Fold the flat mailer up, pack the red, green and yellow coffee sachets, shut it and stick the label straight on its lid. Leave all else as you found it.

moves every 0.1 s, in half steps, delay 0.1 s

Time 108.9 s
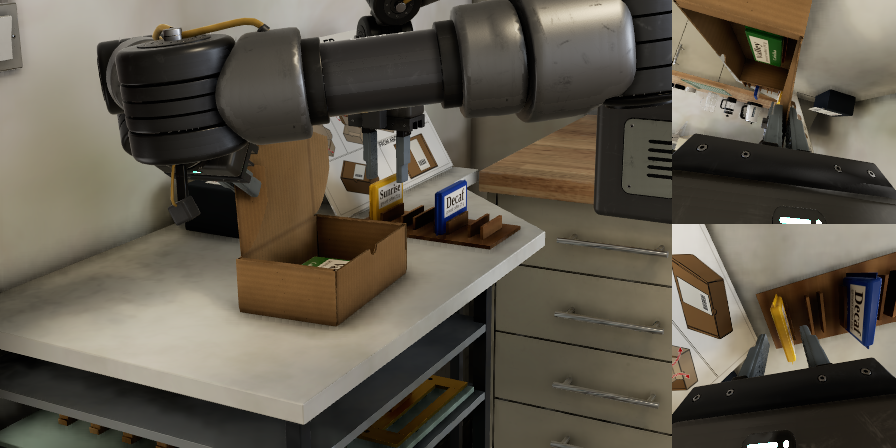C516 R516608677500600500584500445044e573515668 L471587589541557571412504547007e468540480

R500512500e501510503
Re500500500
R500500500500500500465
hold
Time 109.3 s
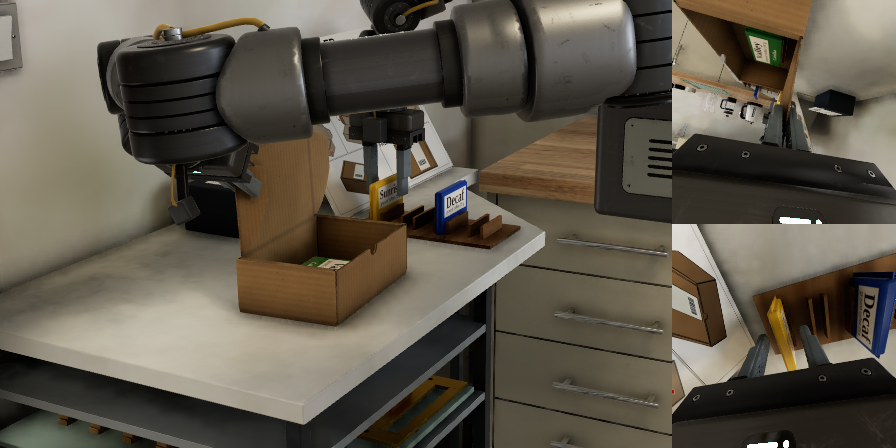C516 R517612676500600500584500445044e573518669 L471587589541557571412504547007e468540480

hold
hold
hold
hold
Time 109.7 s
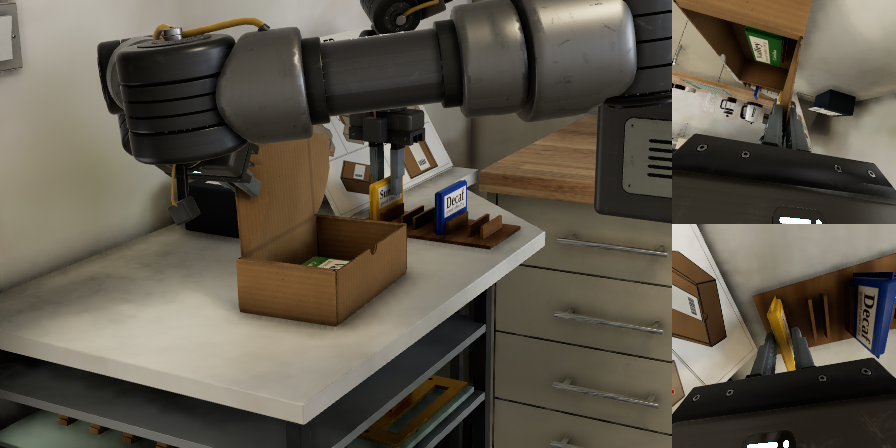C516 R517612676500600500584500445014e573518668 L471587589541557571412504547007e468540480

R500498500
R500486500
R499468502500500500497
R497446501
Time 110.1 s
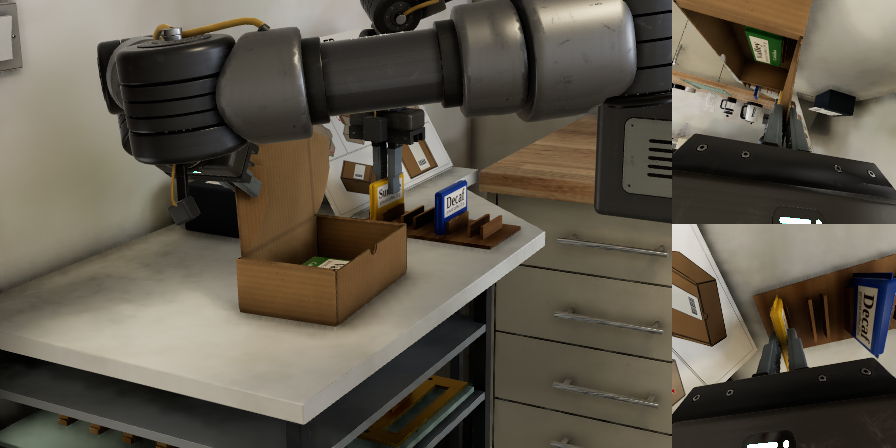C516 R517611676500600500584500445011e573517669 L471587589541557571412504547007e468540480

R498430499
R501422498
R500426500
R499452502
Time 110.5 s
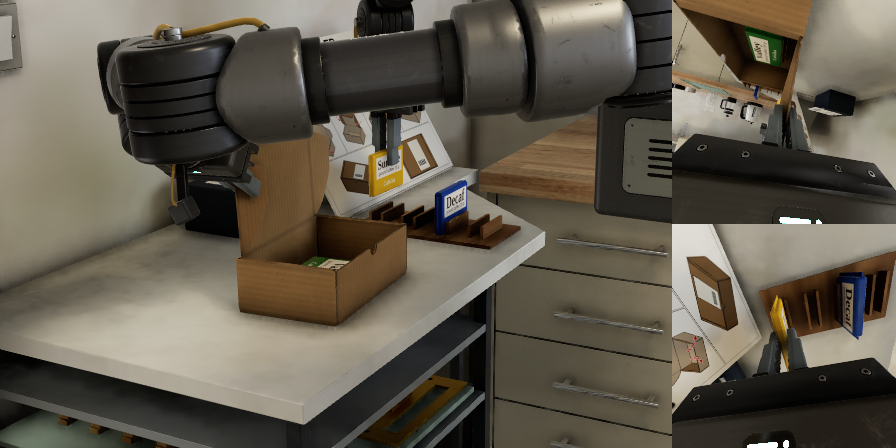C516 R517599676500600500584500445011e575509668 L471587589541557571412504547007e468540480

hold
R500500500
hold
hold
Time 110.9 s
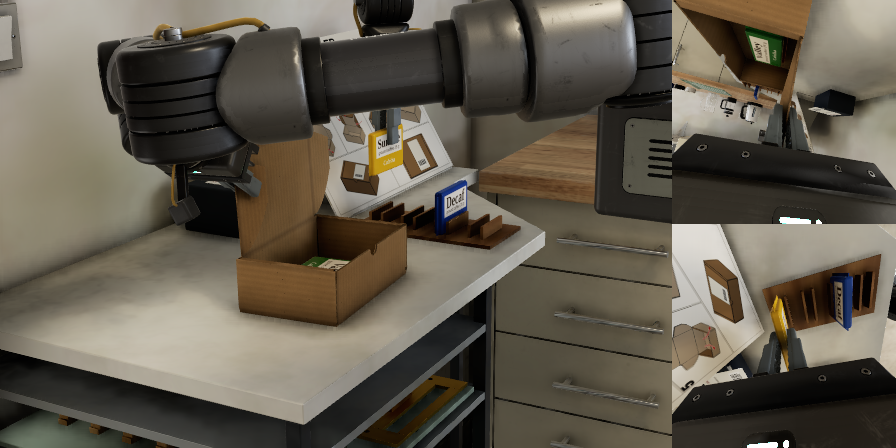C516 R516592676500600500584500445011e575506667 L471587589541557571412504547007e468540480

hold
hold
R502500501
hold
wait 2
